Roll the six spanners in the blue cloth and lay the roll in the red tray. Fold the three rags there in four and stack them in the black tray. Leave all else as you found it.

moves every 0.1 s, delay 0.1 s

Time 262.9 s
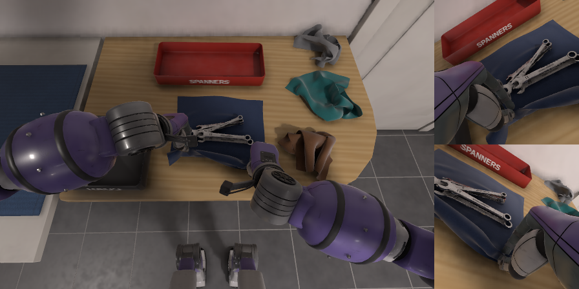C566 R521634300495600505520496598000t516540622i517555623m507545563r490542557e589587245 L477622309512597479493479402000t516456622i521443624m504446623r488448621e398573268 E500566

Ri501494498r500501499
hold
R500502500
Rt500505499
hold
R501503500
hold
Ri501493498
R501502501
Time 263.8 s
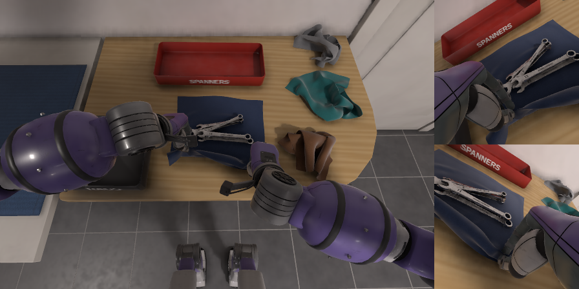C566 R521634300495600505520496598000t516540622i517555623m507545563r490543556e589587245 L477622309512597479493479402000t516456622i521443624m504446623r488448621e398573268 E500566

hold
R500503500t500506498
hold
hold
R501502500
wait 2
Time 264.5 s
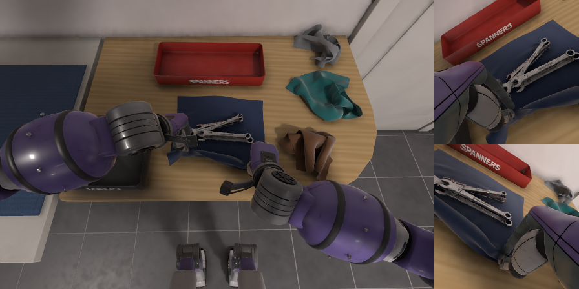C566 R521634300495600505520496598000t516540622i517555624m507545563r490543556e589587245 L477622309512597479493479402000t516456622i521443624m504446623r488448621e398573268 E500566

R500498501499499500500
R501494502498498500500
R502489503496497500500i501493497
R502485504494496500500
R503484507492494501500
R503485510490493502500i501493498
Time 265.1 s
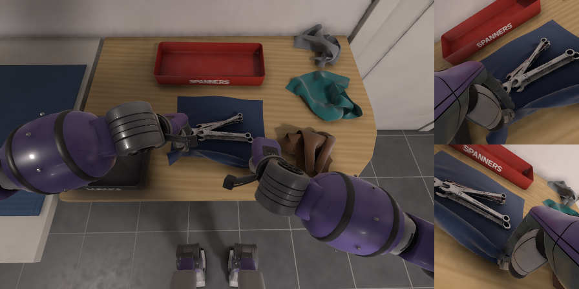C566 R522628302495600496514505599000t516540622i516555623m507545563r490543556e591584250 L477622309512597479493479402000t516456622i521443624m504446623r488448621e398573268 E500566

R504488512489492501500
R504490513490492500500
R504493513493493500500i501493497
R503496510495495501500t500507498
R502498506
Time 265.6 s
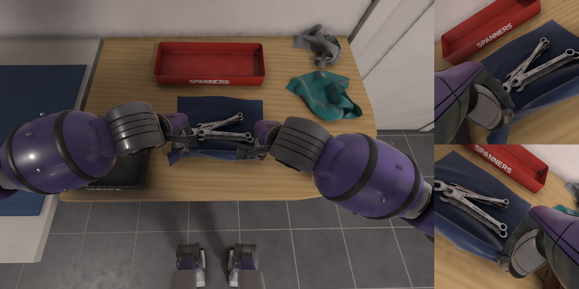C566 R523624307495598480501520598000t516540622i516554624m507545563r490543556e593580258 L477622309512597479493479402000t516456622i521443624m504446623r488448621e398573268 E500566

hold
hold
hold
hold
hold
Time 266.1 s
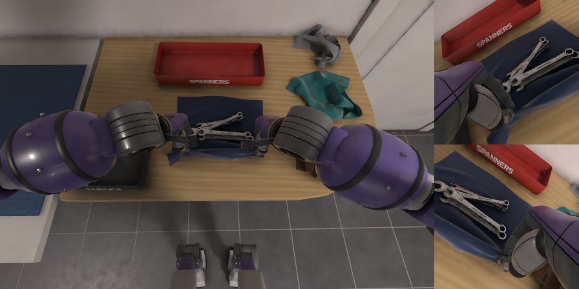C566 R524624308495598479501521598000t516540623i516555624m507545563r490543556e593580258 L477622309512597479493479402000t516456622i521443624m504446623r488448621e398573268 E500566

hold
hold
L500501499501500500500
R500502497503500500500 L500503495504500500500
R500504494507500500500 L500505489507501500500
R500507490511500500500 L500510482511501500500
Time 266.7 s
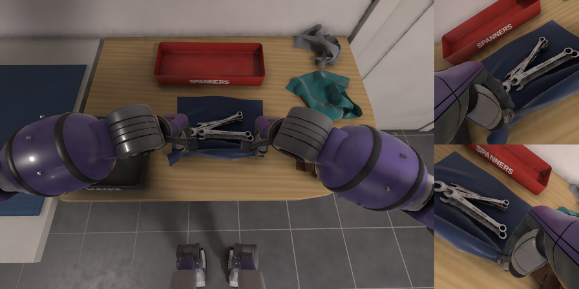C566 R524624307495598482501518598000t516540623i516555624m507545563r490543556e594580256 L477623308512598482493483402000t516456622i521443624m504446623r488448621e398574265 E500566

R500509488514500500500e508500479 L499513478515500500500
R500513487516500500500e507500476 L499516476516500500500
R500514488515500500500 L499516478515500500500t502486494
R500514490512500500500 L499516482513500500500
R500510492509500500500 L499512488509500500500
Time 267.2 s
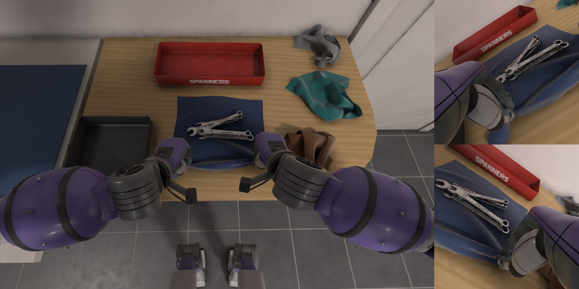C566 R524630302495600507501493600000t516540623i516555624m507545563r490543556e596581244 L477630298512599507492508401000t516456622i521443625m504446623r488448621e395577251 E500566

R500506496505500500500 L500506494505500500500i499512496
R500503499502500500500
Lt502485494m500503500
R500500500
hold
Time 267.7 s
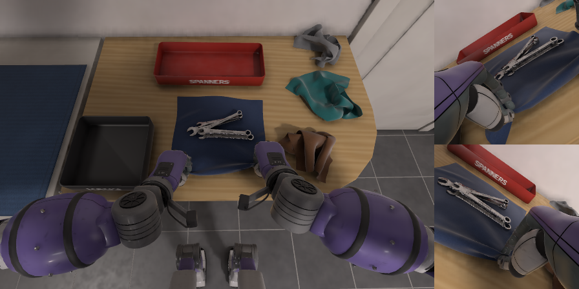C566 R524632301495599514501486599000t516540623i516555624m507545563r490543556e596581242 L477632296512598514492515401000t515456622i521443625m504446624r488448621e395578248 E500566

R500499499t500500499i500499499m500500502r500499502 L500500499t501494497i499505498m500497500r499495501
Rt499488501i499510501m499500504r500498506 Lt500510501i500494500m500488501r500490501
R500500498t499480502i498518502m499497508r500499507 L500500498t500521502i500486500m500484501r500481500
R500500498t500482502i499517502m500499508r500500507 L500499498t500522502i500484500m500486501r500485500
R500499498m500500506r500499505 L499499498i500490500
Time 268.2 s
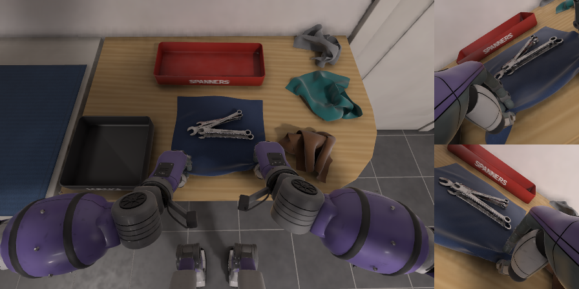C566 R524632300495599514501486599018t515523624i515571626m506543571r490541563e597581241 L477632295512598514492515401028t515474624i521431625m504431625r487430622e395578248 E500566

R500499498t500496500m500501503 Lt500505500r500497500
R500499498m500500502 L500500498m500499500
R500500498 L501499498
R500500498 L500499498
L500499499
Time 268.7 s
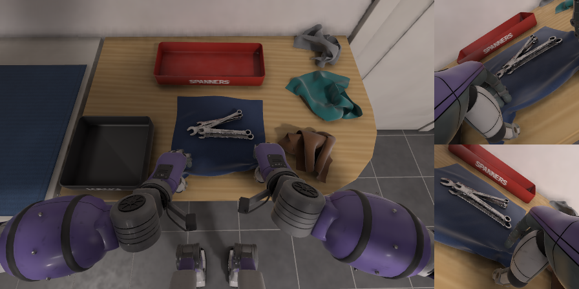C566 R523632299495599514501486599024t515519624i515574626m506543574r490540566e597581241 L477632294512598514492515401036t515479624i521428625m504428625r487427622e395578247 E500566

L500500499
hold
hold
hold
R500492499t500495500i500505500 L500492499
R500484498t500489500i500511500 L500484498e497496504
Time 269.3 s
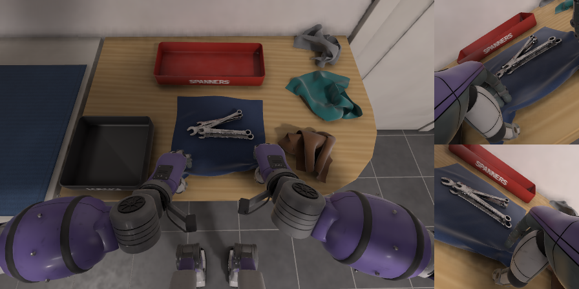C566 R523631299495599514501486599026t515518624i515575626m506543574r490540566e597581241 L477631294512598514492515401036t515479624i521428625m504428625r487427622e395578247 E500566

R500480497t500485500i500515500 L499481498
R500481497t500487500i500512500 L499481498
R500481498 L500481497
R500482498 L500483498
R500489499 L500489499
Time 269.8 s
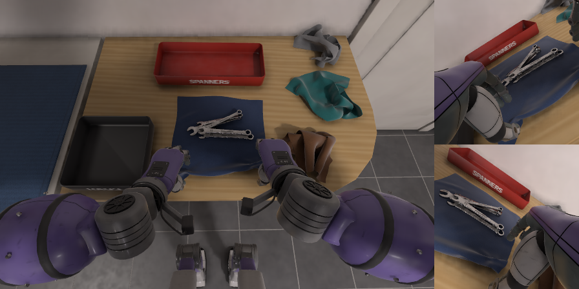C566 R524621298495599514501486599050t515502624i515591626m506543574r490540566e598580241 L477621293512598514492515401036t515479624i521428625m504428625r487427622e393576248 E500566

hold
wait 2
Lt500501501i500498501
Lt500508502i499490502m500508496r500505498
Lt500519502i497479502m501525477r501519486
Lt500527499i495475499m502525462r502530467
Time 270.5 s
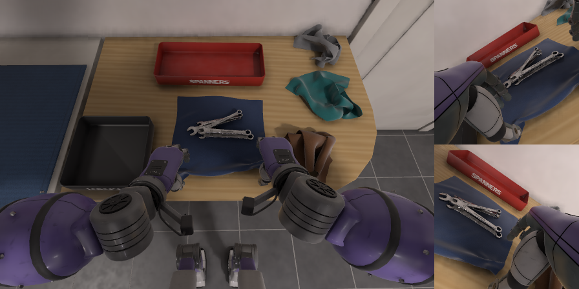C566 R524620298495599514501486599051t515501624i515591626m506543574r490540566e598580242 L477620292512598514492515401049t515493626i519410628m506447609r488443612e394576249 E500566

Lt500524497i495479496m501515462r502525454
Li498489497m501504475r502510463
Li499495498m501503491r501501480
Lm500501495
hold
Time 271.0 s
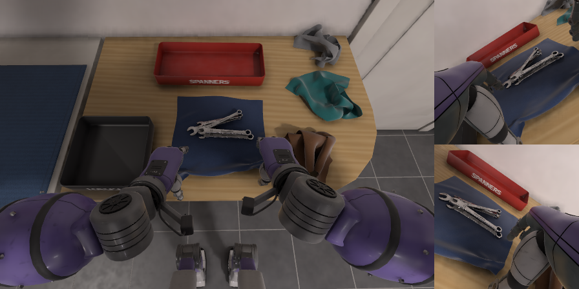C566 R524620298495599514501486599051t515501624i515591626m506543574r490540566e598580242 L477620292512598514492515401070t515512623i515397625m506457576r490460567e394576249 E500566

R499499504498500500500 L497499504t500495501i500505501r500500499
R497498512494500499500e494503518 L493497512499499501500t500490501i500510501
R494498522490499499500e489505530 L487495523498498503500t500487501i500510500
R492498531485499498500e482506539 L482493534497497504500t500487500i500507499
R491497536482498498500e477505544 L480493540496497504500t500488500i500508499
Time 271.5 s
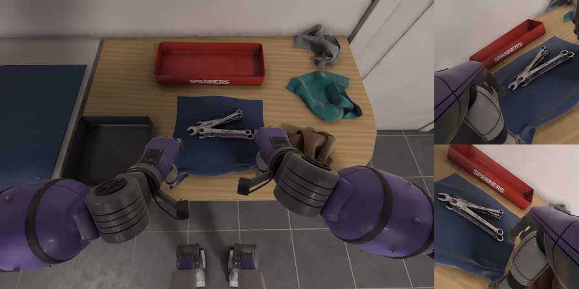C566 R521619305497600500500500600051t515501624i515591626m506543574r490540566e593582253 L471618301508599511494512401050t515498625i516410626m506457575r490460566e392573254 E500566

R490497537482498498500e474502545 L482494542496497504500t500488500i500511500
R490498536482498498500 L485496541496497504500t500488500i500512500
R489499535482498498500 L490496541496497504500t500489500i500512500e506494525
R489500535485498498500 L493498543496498503500t500491500i500511500e509496526
R489501535490499499500 L496500544498499502500t500493500i500505500e511498524
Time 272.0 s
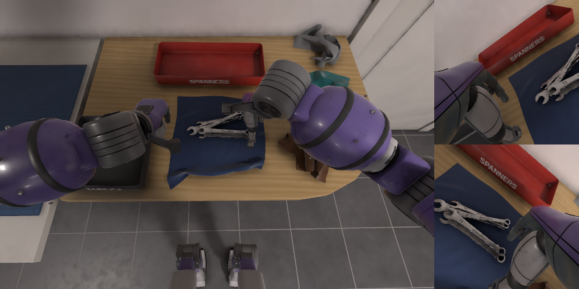C566 R516618325501594466497534594051t515501624i515591626m506543574r490540566e578581275 L464616325501600503499503400021t515479625i516429626m506457574r490460566e393569266 E500566

R488504535 L499502544499499501500t500498500i500503500e513500521
R488507535499500500500 L500502544t500501500e514500521
R490513529 L501506543t500495499i500508499m500500499r500500499e515501519
R494517519 L502510540501500500500t500498500i499501500m500499500r499500500e516503518
R497519510 L504512533t500493499i500506499m500500499r500500499
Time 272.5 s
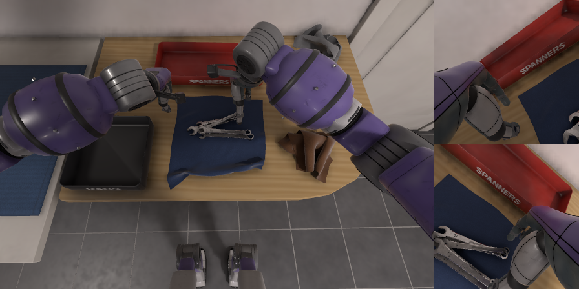C566 R511624339502593463496537593051t515501624i515591626m506543574r490540566e568579284 L465619348500600503500503400015t515475624i515433625m506456574r490460566e401569277 E500566

R499520503 L506516522t500501500i500497500m500500501r500500501
R500515500 L506513513
R500508499 L503508504
Li499499500
hold
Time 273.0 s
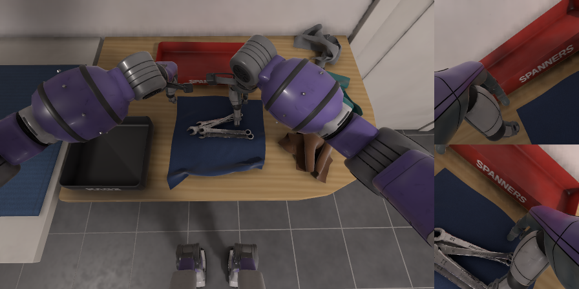C566 R511629340501593464497536593051t515501624i515591626m506543574r490540566e567581283 L466623352500600503499503400017t515476624i515431625m506456575r490460567e406571280 E500566

L500500500
R500500499
R500501496
R500501492
R501501489
R501500488
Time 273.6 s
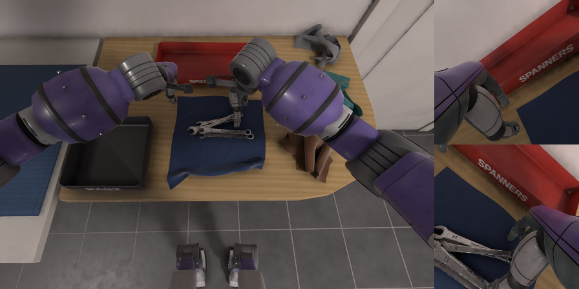C566 R511629337501593464497536593051t515501624i515591626m506543574r490540566e568581282 L466623352500600503500503400017t515476624i515431625m506456575r490460567e406571280 E500566

R500500487
R499500486
R500500486
R501500487
R501500487
